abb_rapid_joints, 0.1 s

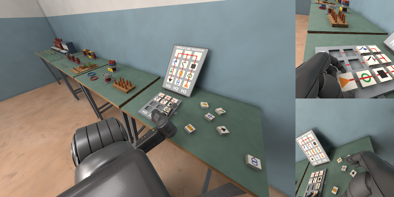R joints 74 41 -35 108 -90 73 -100, 460 -62 373, -22 87 -45, 97 14 -20, 96, tips 15 -12 123, 21 106 124, 4 106 125, -13 107 122, -28 104 102. L joints -5 13 -2 134 -41 -99 115, 364 395 39, 69 24 -68, 33 -95 -1, 28, tips 15 -17 124, 15 -76 125, 7 -45 63, -10 -43 56, -22 -42 51. Torso joints 296. Base. Head 57 39. Camera 56 72 547, 40 65 -64, 84 -54 -3
T_ROB_R: MoveAbsJ [73.5,40.6,-35.2,107.5,-89.7,73.0,-99.8], vmax, fine, tool0;
T_ROB_R: g_MoveTo 96.0;
T_ROB_R: Set_thumb [14.9,-12.0,123.1];
T_ROB_R: Set_index [21.1,105.7,124.2];
T_ROB_R: Set_middle [3.9,106.3,125.3];
T_ROB_R: Set_ring [-12.5,106.7,121.6];
T_ROB_R: Set_little [-28.2,104.4,102.2];
T_ROB_L: MoveAbsJ [-5.4,12.8,-1.5,133.5,-40.8,-98.8,114.6], vmax, fine, tool0;
T_ROB_L: g_MoveTo 28.0;
T_ROB_L: Set_thumb [14.8,-17.3,124.4];
T_ROB_L: Set_index [14.8,-75.9,125.3];
T_ROB_L: Set_middle [6.7,-44.8,62.6];
T_ROB_L: Set_ring [-10.0,-42.9,56.0];
T_ROB_L: Set_little [-21.6,-41.6,50.9];
Set_torso [296.0];
Set_base [0.0,0.0,0.0];
Set_head [57.2,38.9];

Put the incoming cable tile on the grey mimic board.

T_ROB_L: MoveAbsJ [-4.1,12.9,-2.6,136.2,-41.4,-100.4,112.6], vmax, fine, tool0;
T_ROB_L: g_MoveTo 36.7;
T_ROB_L: Set_thumb [14.8,-10.4,124.4];
T_ROB_L: Set_index [14.8,-82.9,125.3];
T_ROB_L: Set_middle [6.7,-44.3,66.6];
T_ROB_L: Set_ring [-10.0,-41.9,57.5];
T_ROB_L: Set_little [-20.9,-40.8,51.5];
Set_base [0.0,-0.1,0.0];
Set_head [57.1,38.9];
